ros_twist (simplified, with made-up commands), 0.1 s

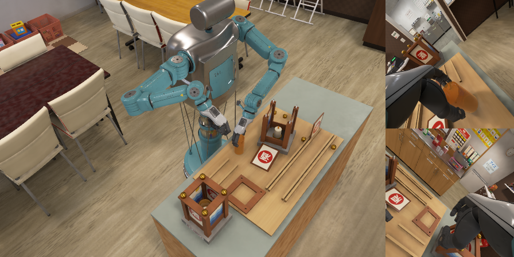R 401 -360 1156, 0 0 -100, 100 0 0, 18, tips 17 24 107, 17 70 108, 6 44 75. L 371 -165 913, 0 0 -100, -13 99 0, 70, tips 15 -4 124, 22 -89 125, 4 -89 125. Base. Camera 971 -1005 2101, -52 45 -73, 73 68 -10

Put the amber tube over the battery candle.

right_twist: {linear: {x: 0.000, y: 0.000, z: 0.000}, angular: {x: 0.00, y: 0.00, z: 0.00}}
right_gripper: {position: 0.018}
right_thumb: {thumb_x: 0.000, thumb_y: 0.000, thumb_z: 0.000}
right_index: {index_x: 0.000, index_y: 0.000, index_z: 0.000}
right_middle: {middle_x: 0.000, middle_y: 0.000, middle_z: 0.000}
left_twist: {linear: {x: 0.000, y: 0.000, z: 0.000}, angular: {x: 0.00, y: 0.00, z: 0.00}}
left_gripper: {position: 0.064}
left_thumb: {thumb_x: 0.000, thumb_y: -0.025, thumb_z: 0.000}
left_index: {index_x: 0.000, index_y: 0.026, index_z: 0.000}
left_middle: {middle_x: 0.000, middle_y: 0.026, middle_z: 0.000}
cmd_vel: {linear: {x: 0.000, y: 0.000}, angular: {z: 0.00}}
